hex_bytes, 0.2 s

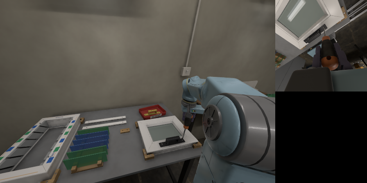R 264 343 412, 0 100 0, 98 0 -22, 31. Camera 558, 0 40 92, 100 0 0

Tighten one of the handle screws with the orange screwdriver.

82C80A8007F8809B13FFF
